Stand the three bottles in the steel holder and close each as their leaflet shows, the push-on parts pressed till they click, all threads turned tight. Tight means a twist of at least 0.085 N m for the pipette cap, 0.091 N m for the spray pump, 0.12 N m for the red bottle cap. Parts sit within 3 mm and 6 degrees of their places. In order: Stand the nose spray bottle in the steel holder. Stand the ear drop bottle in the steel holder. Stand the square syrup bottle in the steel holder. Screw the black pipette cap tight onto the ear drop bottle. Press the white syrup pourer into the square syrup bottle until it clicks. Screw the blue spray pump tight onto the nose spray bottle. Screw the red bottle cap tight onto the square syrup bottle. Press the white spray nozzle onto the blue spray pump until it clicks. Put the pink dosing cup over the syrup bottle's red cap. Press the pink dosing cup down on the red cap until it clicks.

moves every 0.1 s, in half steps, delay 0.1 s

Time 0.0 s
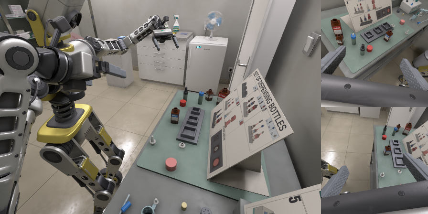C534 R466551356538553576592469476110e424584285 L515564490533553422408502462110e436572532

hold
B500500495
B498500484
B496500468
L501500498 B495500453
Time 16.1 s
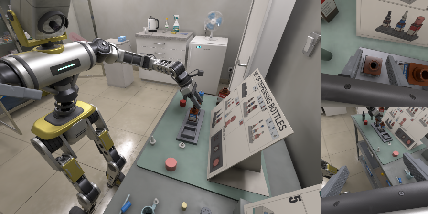C534 R430551333567553553573469439110e362584287 L555617422558579479465501406048e484586493

L484444518498504499500
L497434535499510497500
L529444553497516495524
L567470567496522492500
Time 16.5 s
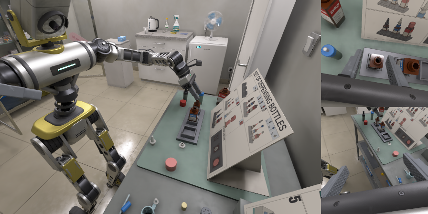C534 R430551333567553553573469439110e362584287 L553604427558578475461500408048e483581498

L590492573494526492500
L599498573495528490500
L595500570495528490500
L590502566496524492500
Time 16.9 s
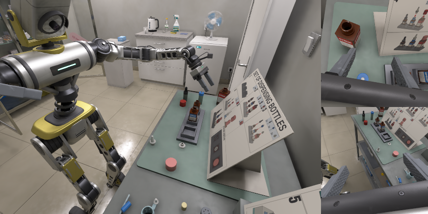C534 R430551333567553552573469439110e362584287 L573602443556573461444500417072e481576502

L576508551496518492500
L556516528497514495500
L534516511
L516510503
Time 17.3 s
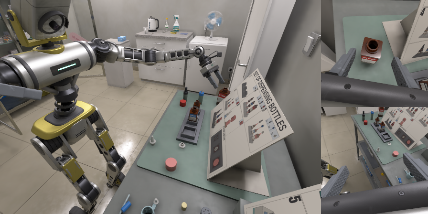C534 R431551333567553552573469439110e362584287 L588604452554569452434499425072e487578493

L504504501
hold
hold
L507516492
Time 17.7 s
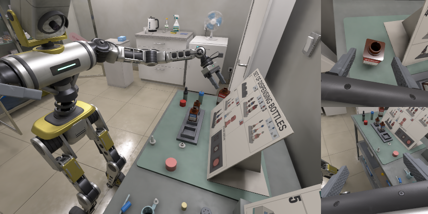C534 R430551333567553553573469439110e362584287 L589605452554569452434500425072e489578490

L516532484
L524546478
L526548477
L523544480
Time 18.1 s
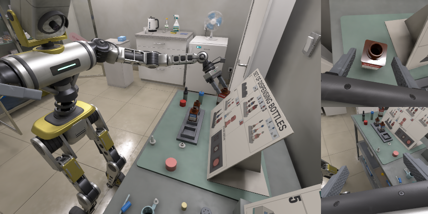C534 R430551333567553552573469439110e362584287 L592612449554570452434500425072e491580486

L517536485
L512524489
L509516492501500498460
L505508497500500500460
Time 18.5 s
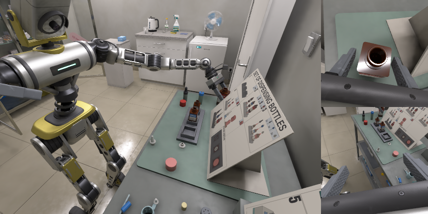C534 R430551333567553552573469439110e362584287 L596619446554569452434500425068e494581478

L501502498500500500460
L500502500500500500490
L500496500500500500490
L500476500500500500490
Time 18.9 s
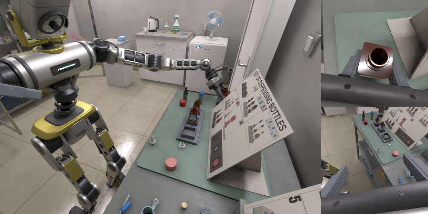C534 R430551333567553552573469439110e362584287 L596620445554569452434500425047e494581477

L496450499
L479430487500498500500
L458422472500494500500
L436426457500492500500
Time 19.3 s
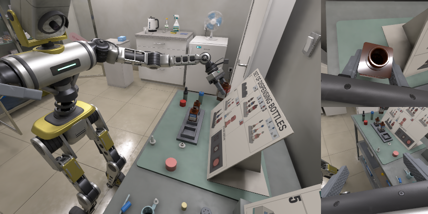C534 R431551333567553553573469439110e362584287 L593608443555569453435500424047e493579481

L424430449500492500500
L418438441499490502500e475494540
L417442438497490501500
L416448434497490501500
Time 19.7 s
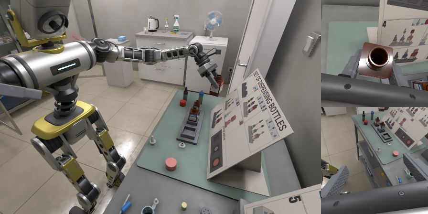C534 R430551333567553553573469439110e362584287 L577594432558569457441500420047e488577493

L415452431500488500500
L416456427500488500500
L417462425499488502500
L418472420499488502500
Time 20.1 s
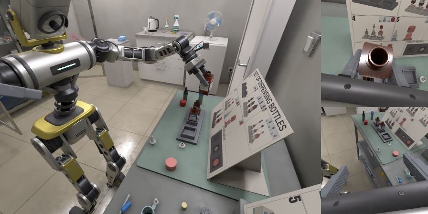C534 R430551333567553553573469439110e362584287 L558584418562569463448500415047e487576494

L421482417500488500500
L427500412500488500500
L435518408500488500500
L452546412500488500500
